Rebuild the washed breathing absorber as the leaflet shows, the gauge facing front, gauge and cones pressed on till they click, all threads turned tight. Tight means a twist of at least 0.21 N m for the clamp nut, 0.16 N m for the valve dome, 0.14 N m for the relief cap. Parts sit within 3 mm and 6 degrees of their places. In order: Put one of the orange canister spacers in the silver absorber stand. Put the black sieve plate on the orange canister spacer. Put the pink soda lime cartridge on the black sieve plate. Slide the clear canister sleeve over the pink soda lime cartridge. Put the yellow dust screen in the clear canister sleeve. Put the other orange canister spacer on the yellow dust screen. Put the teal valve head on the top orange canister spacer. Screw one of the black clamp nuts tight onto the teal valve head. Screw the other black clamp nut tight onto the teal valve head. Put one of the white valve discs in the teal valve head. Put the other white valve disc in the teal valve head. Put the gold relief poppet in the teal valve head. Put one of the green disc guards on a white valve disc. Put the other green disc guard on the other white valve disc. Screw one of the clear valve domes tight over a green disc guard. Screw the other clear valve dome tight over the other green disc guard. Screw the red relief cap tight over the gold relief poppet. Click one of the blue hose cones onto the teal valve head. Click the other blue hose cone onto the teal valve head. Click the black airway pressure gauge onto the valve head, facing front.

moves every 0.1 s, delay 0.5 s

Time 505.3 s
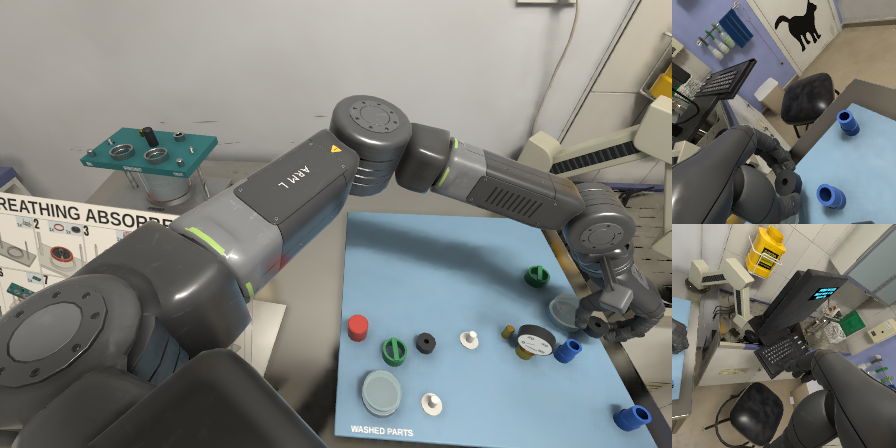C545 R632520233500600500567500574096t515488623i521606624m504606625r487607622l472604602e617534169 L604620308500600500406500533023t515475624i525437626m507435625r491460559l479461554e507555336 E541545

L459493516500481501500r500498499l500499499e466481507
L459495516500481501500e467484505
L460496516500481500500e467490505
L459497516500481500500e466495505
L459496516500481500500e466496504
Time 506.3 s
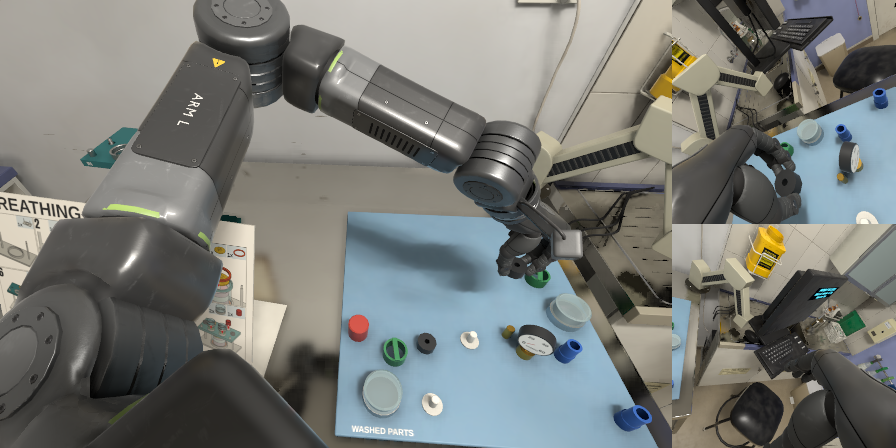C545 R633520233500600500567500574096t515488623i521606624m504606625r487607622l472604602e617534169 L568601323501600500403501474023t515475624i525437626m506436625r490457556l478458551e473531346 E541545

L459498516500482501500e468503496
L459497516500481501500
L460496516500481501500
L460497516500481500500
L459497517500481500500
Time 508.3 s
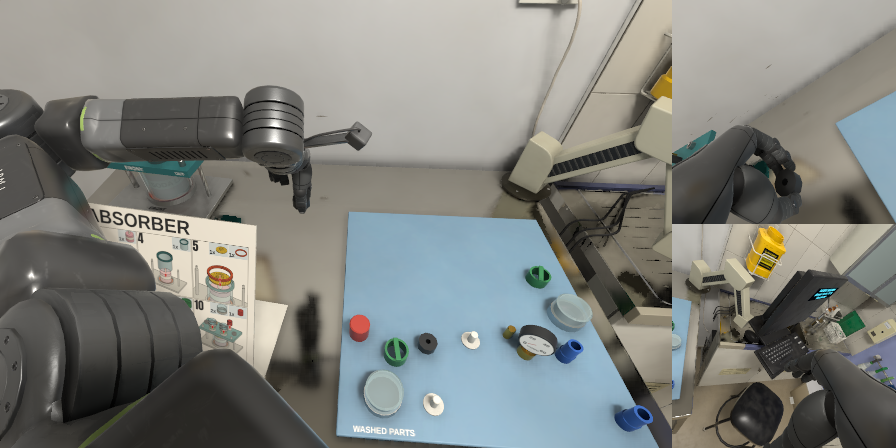C545 R633520233500600500567500574096t515488623i521606624m504606625r487607622l472604602e618534169 L483597359501600500509500400023t516475624i525437626m506436625r490457556l478458551e406553330 E541545

hold
hold
L502500500
hold
hold
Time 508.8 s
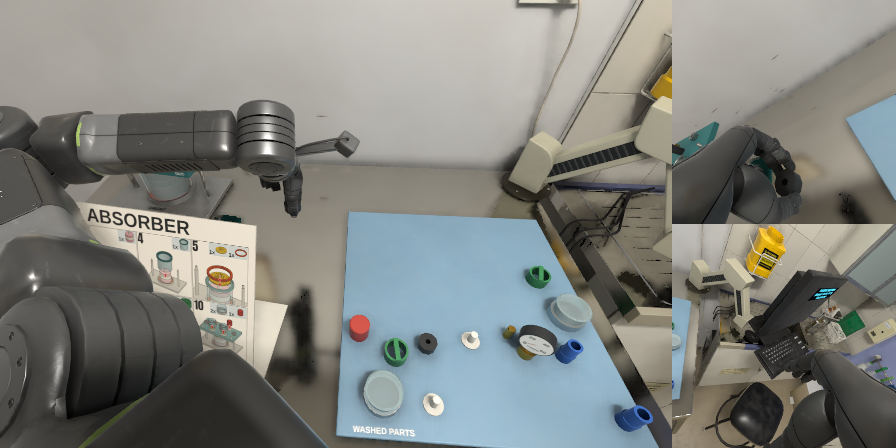C545 R633520233500600500567500574096t515488623i521606624m504606625r487607622l472604602e618534169 L481601360501600501511500401023t516475624i525437626m506436625r490457556l478458551e404555328 E541545

hold
B498502500
B492510500
B484520500
L495500501 B475530500
B468538500
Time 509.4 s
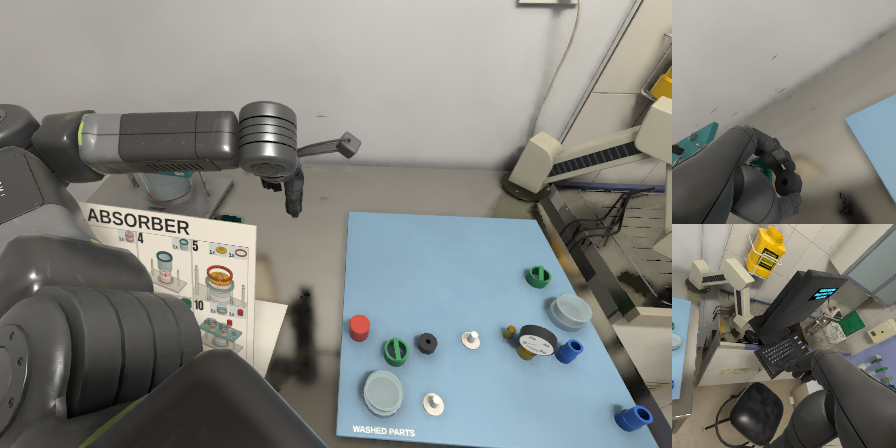C545 R633520233500600500567500574096t515488623i521606624m504606625r487607622l472604602e618534169 L481601360501600501511500401023t516475624i525437626m506436625r490457556l478458551e404555329 E541545

B464544500
B462547500
B461547500
B464544500
B468540500
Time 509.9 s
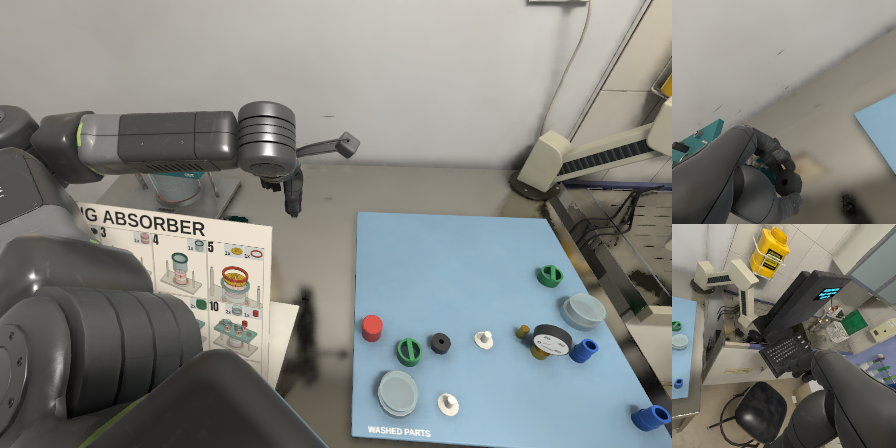C545 R632521233499600500567500574096t515488623i521606624m504606625r487607622l472604602e615534169 L480601360500600501511501401023t516475624i525437626m506436625r490457556l478458551e401555329 E541545

B473533500
B480524500
B488514500
B495505500
hold
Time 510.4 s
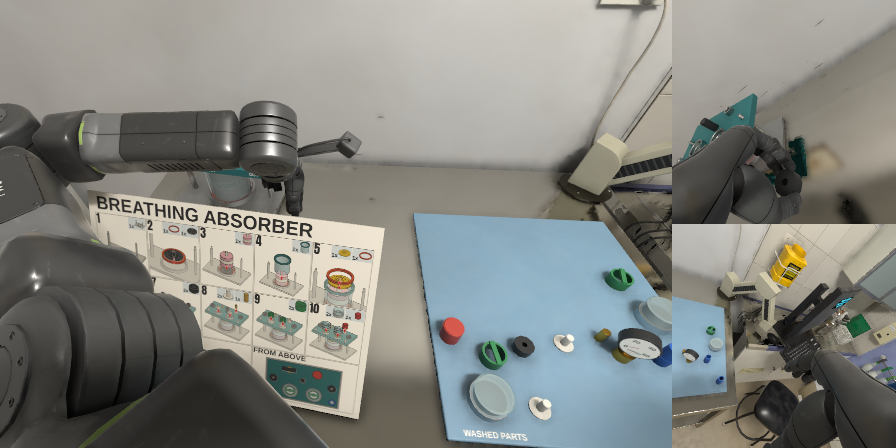C545 R633520233500600500567500574096t515488623i521606624m504606625r487607622l472604602e619534169 L481601360501600501511500401023t516475624i525437626m506436625r490457556l478458551e406555329 E541545

hold
hold
hold
hold
hold
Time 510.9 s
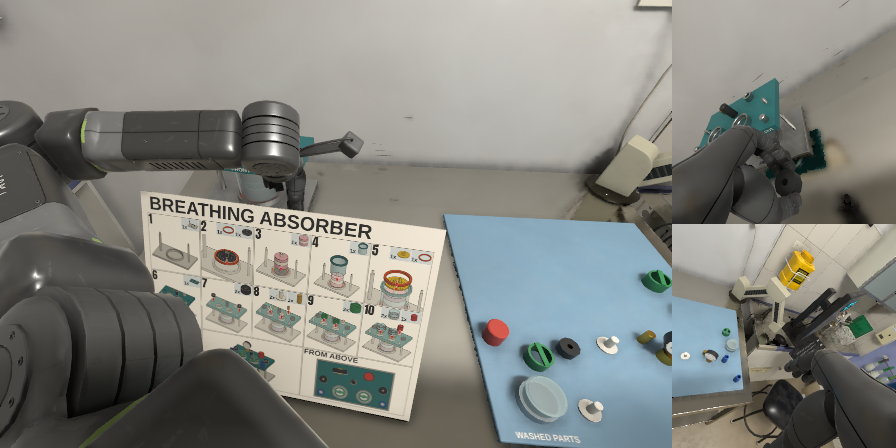C545 R634519232500600500567500574096t515488623i521606624m504606625r487607622l472604602e620535169 L483601360501600501511500401023t516475624i525437626m506436625r490457556l478458551e407554330 E541545

hold
hold
L500490501
L495482505500498500500
L485481515500493500500t501480494
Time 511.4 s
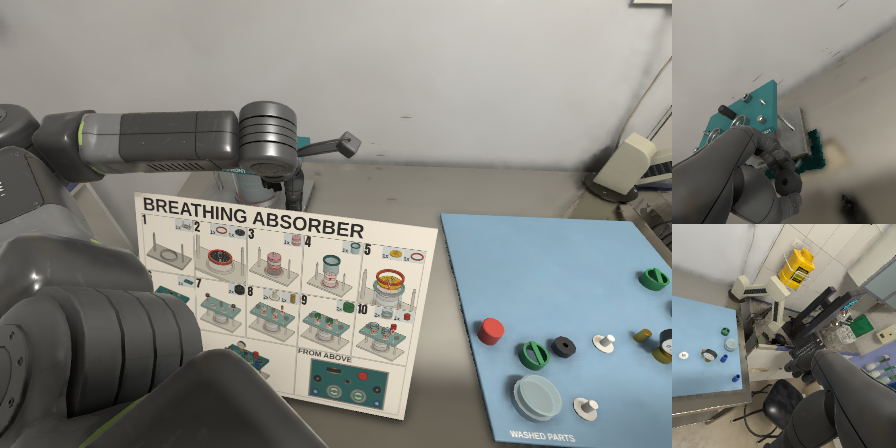C545 R633520233500600500567500574096t515488623i521606624m504606625r487607622l472604602e618534169 L481601360501600501511500401023t516475624i525437626m506436625r490457556l478458551e404555329 E541545

L474484525500486500500
L468488531500483500500
L466490532500482500500
L465491533500482501500
L466491533500482501500
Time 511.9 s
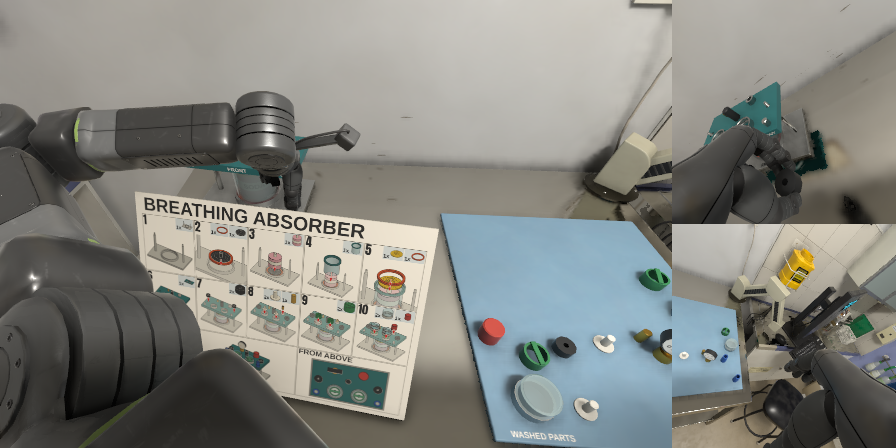C545 R633520233500600500567500574096t515488623i521606624m504606625r487607622l472604602e618534169 L480598361501600501512501401023t516475624i525437626m506436625r490457556l478458551e404555329 E541545

L466491534500482500500
L467490533500482500500
L467490533501482501500
L467490533501482501500
L467491532500482501500
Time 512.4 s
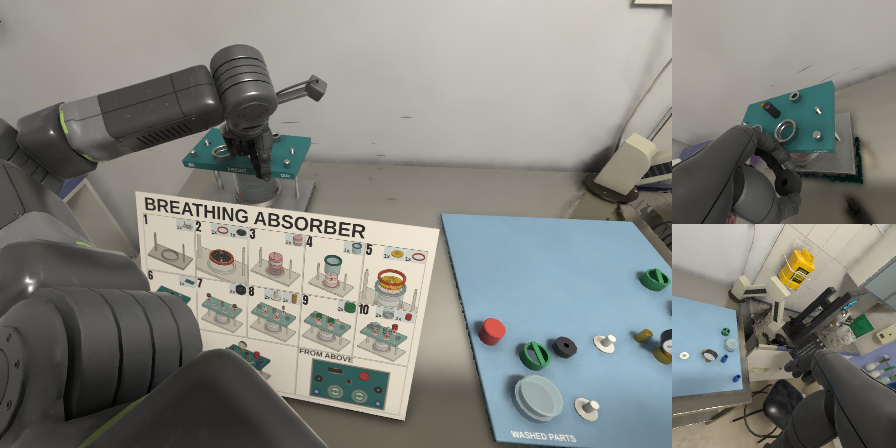C545 R633520233500600500567500574096t515488623i521606624m504606625r487607622l472604602e618534169 L464591377501600500541500409023t515474624i525437626m506436625r490457556l478458551e401557326 E541545

L466491533500481501500
L466490533501482501500e513486510
L468492532501483500500e515483511
L473500527501486500500
L478510521501490501500
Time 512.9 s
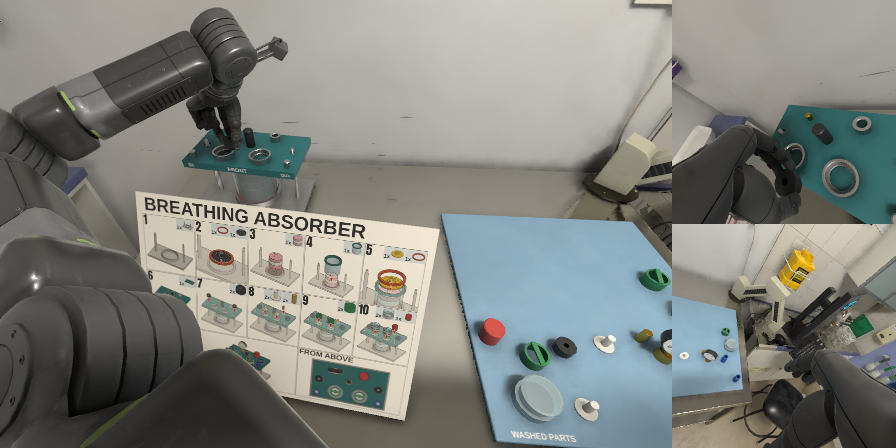C545 R633520233500600500567500574096t515488623i521606624m504606625r487607622l472604602e618534169 L446586395501600500569500427023t515474624i525437626m506436625r490457556l478458551e403555328 E541545

L487516512501495501500
L496516504
L500510500
hold
hold
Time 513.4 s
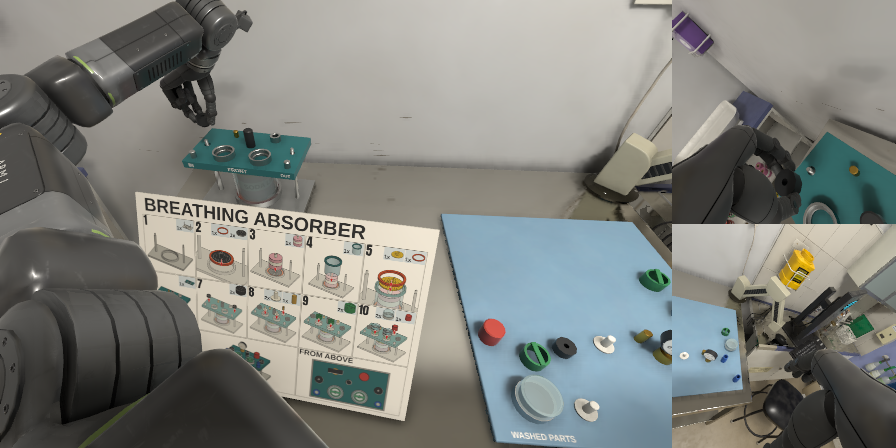C545 R633520233500600500567500574096t515488623i521606624m504606625r487607622l472604602e618535169 L428584412501600500588499453023t515474624i525437626m506436625r490457556l478458551e410548333 E541545

hold
hold
hold
L501498499
hold
